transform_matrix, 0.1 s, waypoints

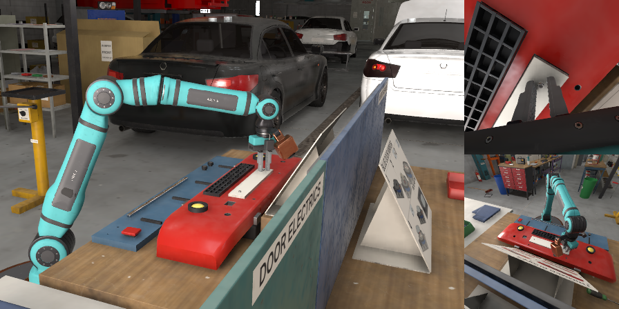R 699 427 85, 0 0 -100, 65 76 0, 18. Camera 1331 -1112 619, -43 86 -28, 89 45 2
matrix: -0.757 0.654 0.001 0.699 0.654 0.757 -0.005 0.427 -0.004 -0.003 -1.000 0.085; gripper: 0.018

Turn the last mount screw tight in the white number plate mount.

matrix: -0.990 -0.138 0.004 0.698 -0.138 0.990 -0.004 0.428 -0.003 -0.005 -1.000 0.083
